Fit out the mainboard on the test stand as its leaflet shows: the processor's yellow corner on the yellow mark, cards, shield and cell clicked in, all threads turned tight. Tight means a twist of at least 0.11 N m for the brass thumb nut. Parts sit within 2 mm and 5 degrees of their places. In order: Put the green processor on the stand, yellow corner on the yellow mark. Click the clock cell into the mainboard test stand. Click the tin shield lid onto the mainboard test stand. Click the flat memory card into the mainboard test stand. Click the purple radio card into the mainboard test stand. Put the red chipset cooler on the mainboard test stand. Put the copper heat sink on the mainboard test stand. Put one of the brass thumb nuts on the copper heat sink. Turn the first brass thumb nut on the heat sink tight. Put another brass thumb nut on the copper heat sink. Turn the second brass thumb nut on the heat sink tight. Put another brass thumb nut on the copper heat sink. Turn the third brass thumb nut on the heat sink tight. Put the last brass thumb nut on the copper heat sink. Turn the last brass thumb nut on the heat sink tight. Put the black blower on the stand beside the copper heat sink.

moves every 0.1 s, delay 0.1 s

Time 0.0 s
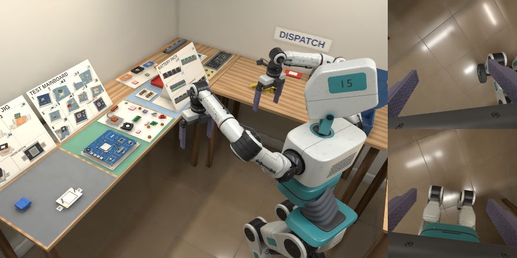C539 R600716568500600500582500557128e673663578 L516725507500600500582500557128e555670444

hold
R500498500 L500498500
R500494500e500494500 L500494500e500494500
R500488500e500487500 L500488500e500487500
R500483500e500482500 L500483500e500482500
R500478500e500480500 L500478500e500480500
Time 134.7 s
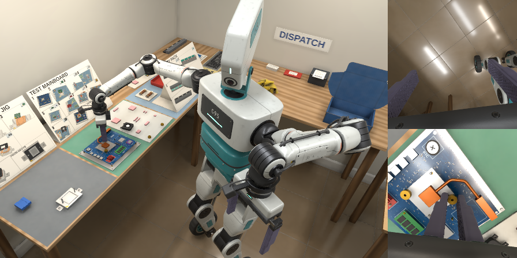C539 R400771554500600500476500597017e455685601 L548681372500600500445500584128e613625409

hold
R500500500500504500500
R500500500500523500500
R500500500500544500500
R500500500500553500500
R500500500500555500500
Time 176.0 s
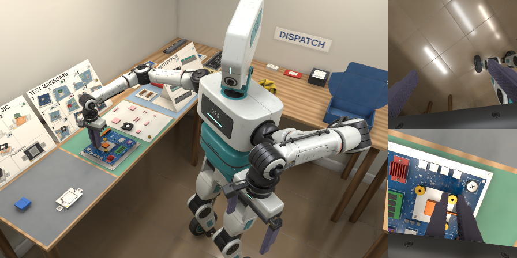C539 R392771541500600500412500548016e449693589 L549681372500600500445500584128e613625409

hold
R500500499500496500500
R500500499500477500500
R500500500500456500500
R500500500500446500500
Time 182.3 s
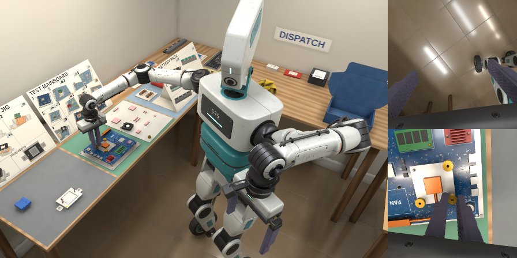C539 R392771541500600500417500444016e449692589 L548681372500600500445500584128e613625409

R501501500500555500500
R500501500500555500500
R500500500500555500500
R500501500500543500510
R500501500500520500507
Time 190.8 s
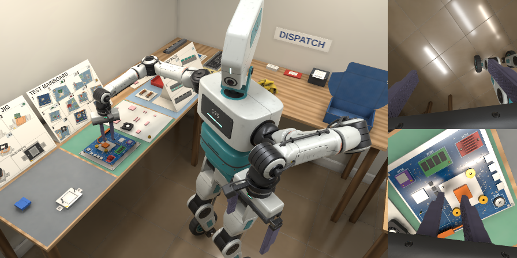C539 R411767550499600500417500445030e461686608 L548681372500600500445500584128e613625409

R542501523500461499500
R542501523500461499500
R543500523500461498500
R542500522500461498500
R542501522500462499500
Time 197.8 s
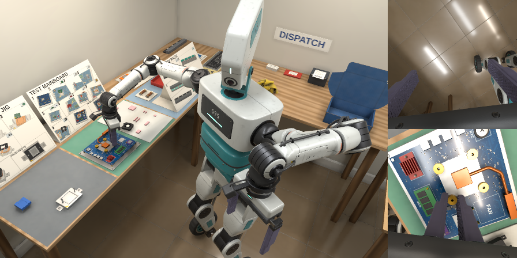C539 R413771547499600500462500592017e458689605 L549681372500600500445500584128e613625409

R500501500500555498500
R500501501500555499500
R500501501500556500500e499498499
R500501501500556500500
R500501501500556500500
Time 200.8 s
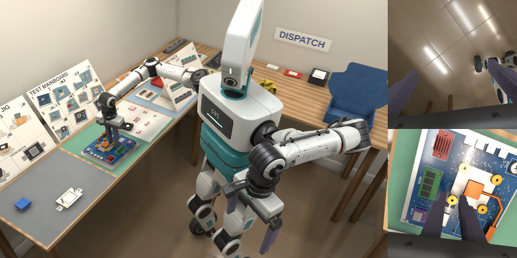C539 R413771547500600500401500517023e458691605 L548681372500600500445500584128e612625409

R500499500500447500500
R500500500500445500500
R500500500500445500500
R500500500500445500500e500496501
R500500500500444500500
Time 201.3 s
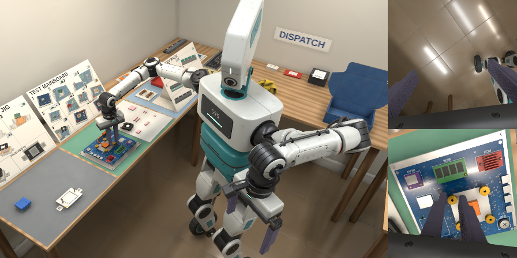C539 R413771547500600500435500424023e458690605 L548681372500600500445500584128e612625409

R500500500500444500500
R500500500500445500500
R500500500500445500500
R500500500500445500500
R500500500500445500500
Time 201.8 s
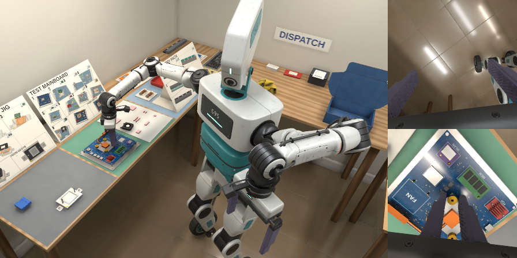C539 R413771547500600500535500406023e458690605 L548681372500600500445500584128e612625409

R500500500500445500500
R500500500500445499500
R500500500500445499500e499497499
R500500500500445500500
R499500500499445500500
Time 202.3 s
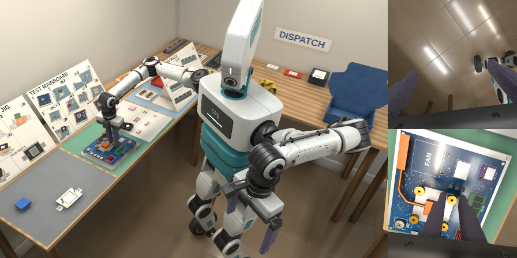C539 R413771547500600500599500484023e458690605 L548681372500600500445500584128e613625409

R500500500500445500500
R500500500500445500500
R500500500500445500500
R500500500500445500500
R500500500500445500500
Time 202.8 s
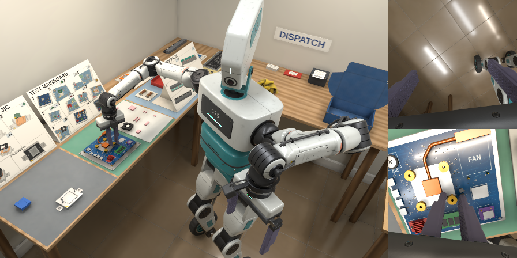C539 R413771547500600500562500578023e458690605 L548681372500600500445500584128e613625409

R500500500500445500500
R500500500500445500500e499495500
R500500500500444500500
R500499500500448500500
R500500500501469499500
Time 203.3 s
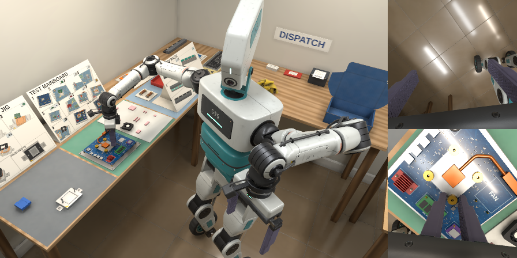C539 R413771547500600500473500596023e458689605 L548681372500600500445500584128e612625409

R500500500501490500500
R500500500500498500500
hold
hold
R500500500500500500477
hold
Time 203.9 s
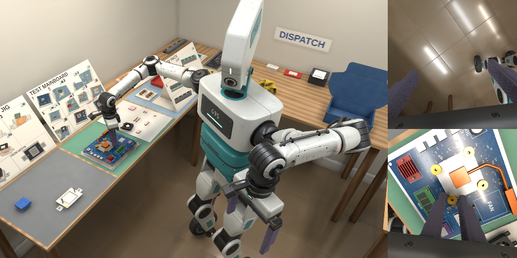C539 R413771547500600500455500589023e458689605 L548681372500600500445500584128e612625409

hold
hold
R500500500500504500500
R500500500500524500500
R500500500500545500500
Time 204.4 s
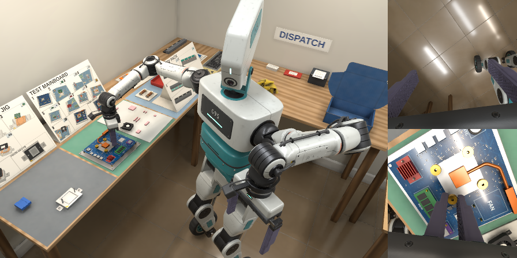C539 R413771547500600500470500595017e458689605 L548681372500600500445500584128e612625409

R500500500500554500500
R500500500500555500500
R500500500500555500500
R500500500500555500500
R500500501501555500500
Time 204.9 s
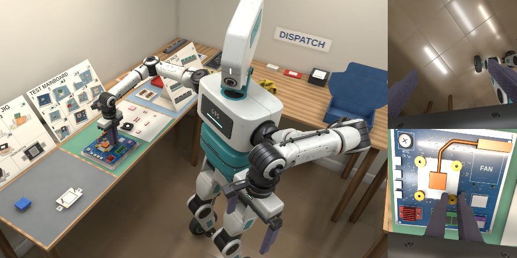C539 R413771547500600500567500574017e458690605 L548681372500600500445500584128e612625409

R500500501501556500500
R500500501500556500500e499498499
R500500500500555500500
R500500500500555500500
R500500501500555500500
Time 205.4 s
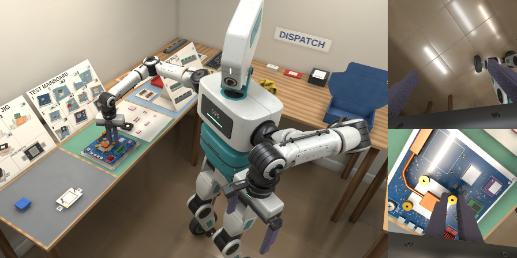C539 R413771547500600500597500478017e458690605 L548681372500600500445500584128e612625409

R500500501500555500500
R500500501501556500500
R500500501501556500500
R500500500500555500500
R500500500500555500500
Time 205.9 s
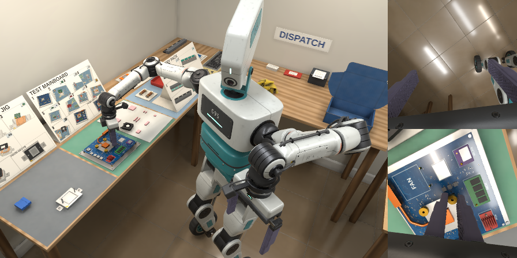C539 R413771547500600500528500404017e458691605 L548681372500600500445500584128e612625409

R500500500500555500500e500496501
R501500500500555500500
R501500500500556500500
R501500500500556500500
R501500500500555500500
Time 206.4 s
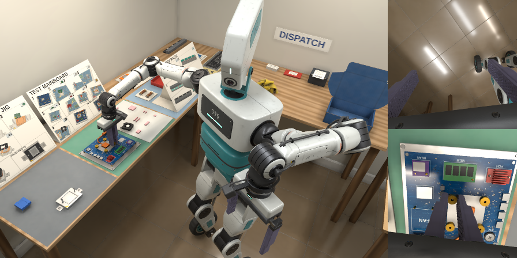C539 R413771547500600500430500429017e458690605 L548681372500600500445500584128e612625409

R500500500500555500500
R500500500500555500500
R500500500500555500500
R500500500500552500510
R500500500500532500506
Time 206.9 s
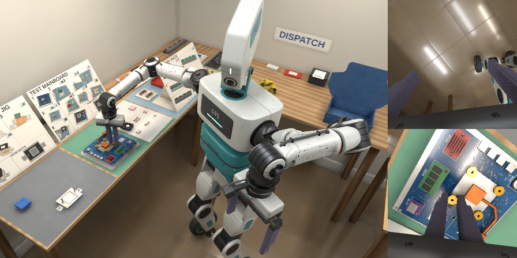C539 R413771547500600500403500524017e459691605 L548681372500600500445500584128e612625409

R500500500500511500500
hold
R500500500500496500500
R500500500500476500500
R500500500500455500500
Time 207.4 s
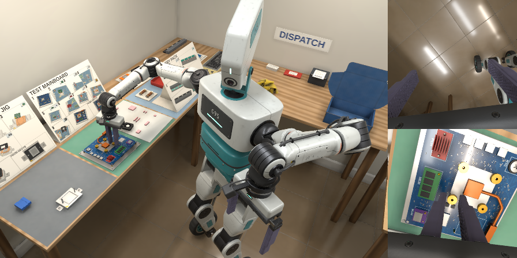C539 R413771547500600500402500518023e459691605 L548681372500600500445500584128e612625409

R500500500500446500500e499495500
R500500500500445500500
R500500500500445500500
R500500500500445500500
R500500500500445500500
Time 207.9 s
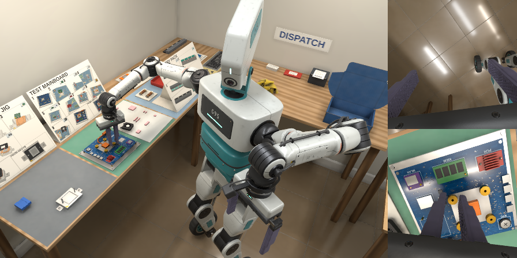C539 R413771547500600500435500424023e458690605 L548681372500600500445500584128e612625409

R500500500500445500500
R500500500500445500500
R500500500500445500500
R500500500500445500500
R500500500500445500500
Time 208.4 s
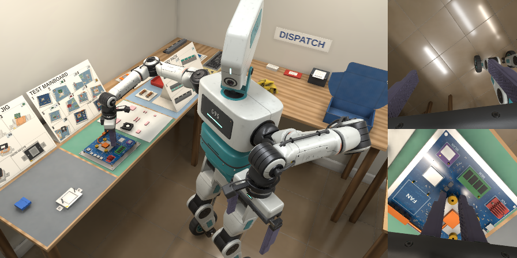C539 R413771547500600500534500406023e458690605 L548681372500600500445500584128e612625409

R500500500500445500500
R500500500500445499500
R500500500500445499500e499497499
R500500500500444500500
R500500500500444500500
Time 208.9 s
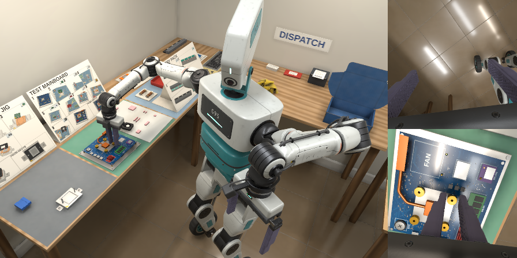C539 R413771547500600500599500483023e458690605 L548681372500600500445500584128e613625409

R500500500500445500500
R499500500500445500500
R500500500500445500500
R500500500500445499500
R500500500500445499500
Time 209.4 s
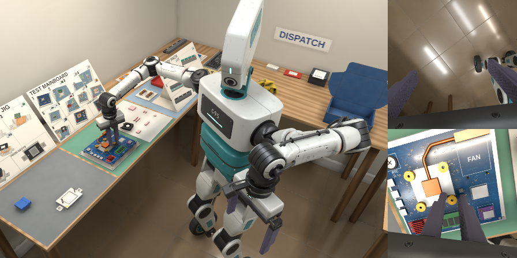C539 R413771547500600500563500578023e458690605 L548681372500600500445500584128e613625409

R500500500500445500500e500496501
R500500500500445500500
R500500500500445500500
R501501500500449500500
R500500500500468500500
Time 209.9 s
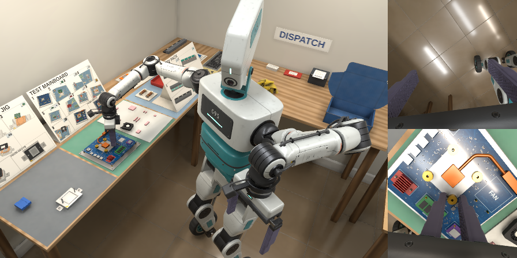C539 R413771547500600500466500594023e458689605 L548681372500600500445500584128e612625409

hold
hold
R500500500500500500500
hold
hold
R500500500500500500477
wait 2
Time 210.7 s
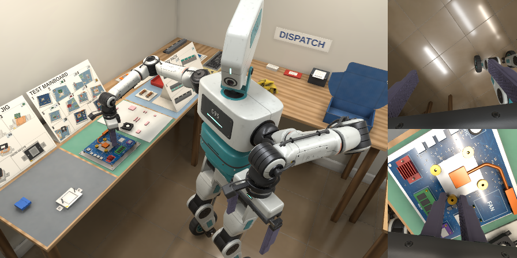C539 R413771547500600500456500590023e458689605 L548681372500600500445500584128e612625409

hold
R500500500500504500500
R500500500500524500500
R500500500500545500500
R500500500500553500500
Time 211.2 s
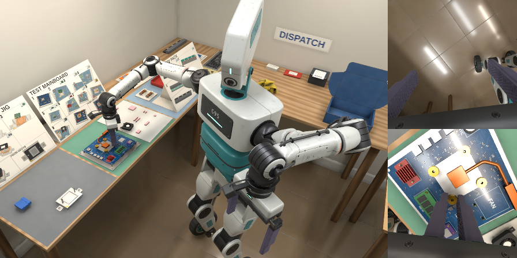C539 R413771547500600500481500598017e458689605 L548681372500600500445500584128e612625409

R500500500500555500500
R500500500500555500500
R500500500500555500500e499498499
R500500500500555500500
R500500500500555500500
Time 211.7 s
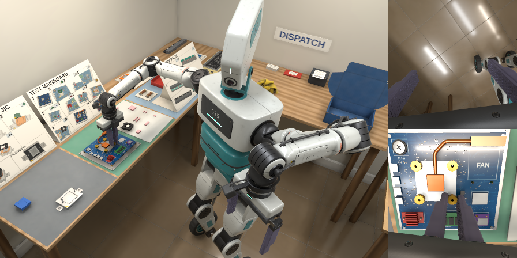C539 R413771547500600500568500573017e458689605 L548681372500600500445500584128e612625409

R500500500500555500500
R500500500500555500500
R500500500500555500500
R500500500500555500500
R500500500500556500500
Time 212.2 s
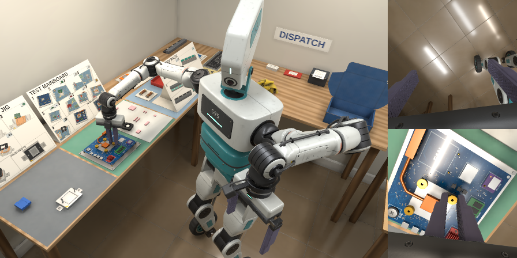C539 R413771547500600500594500467017e458690605 L548681372500600500445500584128e613625409

R500500500500556500500e499498499
R500500500500555500500
R500500500500555500500
R500500500500555500500
R500500500500555500500
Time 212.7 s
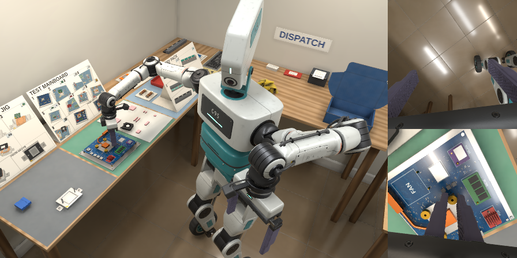C539 R413771547500600500517500401017e458690605 L548681372500600500445500584128e613625409

R500500500500555500500
R500500500500555500500
R500500500500555500500
R500500500501555500500
R500500500501555500500e499499499
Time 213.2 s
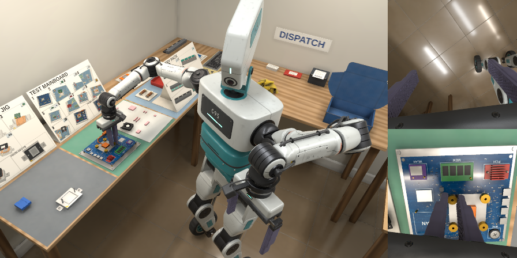C539 R413771547500600500423500436017e458691605 L548681372500600500445500584128e613625409

R500500500500556500500
R500500500500556500500
R500500500500551500510
R500500500500531500506
R500500500500511500500
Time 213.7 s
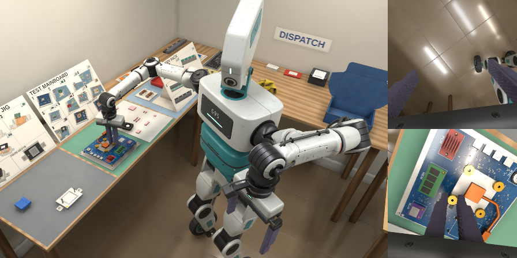C539 R413771547500600500404500529017e458691605 L548681372500600500445500584128e612625409

hold
R500501500500496500500
R500500500500476500500
R501500500500455500500
R501500500500446500500
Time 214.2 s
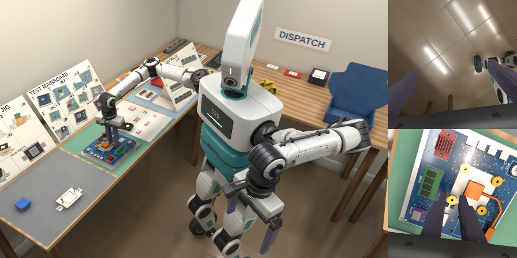C539 R413771547500600500402500518023e458691605 L549681372500600500445500584128e612625409

R500500500500445500500e500496501
R499500500500445500500
R499500500500445500500
R500500500500445500500
R500500500500445500500
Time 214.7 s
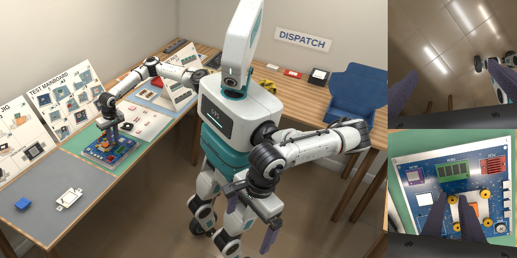C539 R413771547500600500443500418023e458690605 L548681372500600500445500584128e612625409

R500500500500445500500
R500500500500445500500
R500500500500445500500
R500500500500445500500
R500500500500445500500e499497499
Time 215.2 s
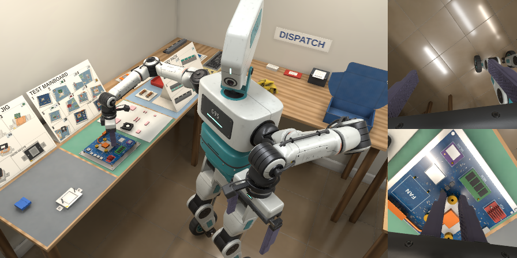C539 R413771547500600500543500410023e458691605 L548681372500600500445500584128e612625409

R500500500500444500500
R500500500500445500500
R500501500500445499500
R500500500500445499500
R500500500500445500500
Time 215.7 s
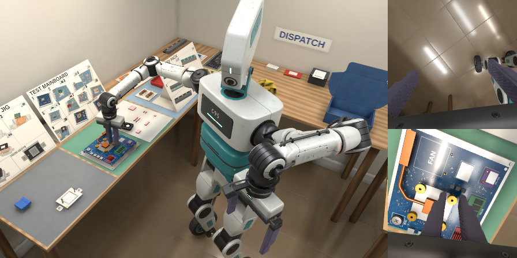C539 R413771547500600500600500494023e458690605 L549681372500600500445500584128e613625409

R500500500500445500500
R500500500500445500500
R500500500500445500500e499495500
R500500500500444500500
R500500500500444499500
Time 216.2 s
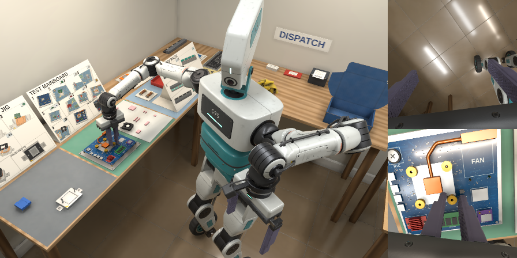C539 R413771547499600500555500584023e458689605 L548681372500600500445500584128e613625409

R500501500500445499500
R500500500500445500500
R500500500500449500500
R500500500500469500500
R500500500500489500500
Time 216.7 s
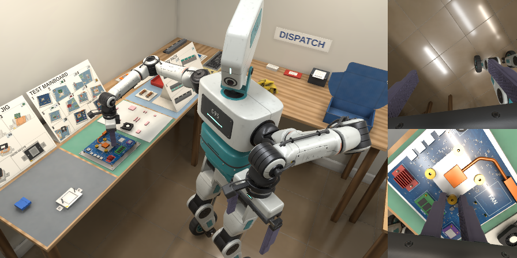C539 R413771547500600500460500592023e458689605 L548681372500600500445500584128e613625409

hold
hold
R500500500500501500477
hold
hold
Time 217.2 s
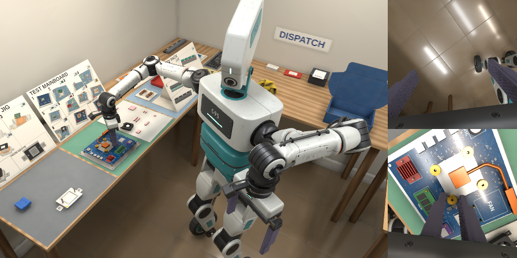C539 R413771547500600500457500590023e458689605 L548681372500600500445500584128e613625409

hold
hold
hold
R500500500500504500500
R500500500501523500500
R500500500501544500500
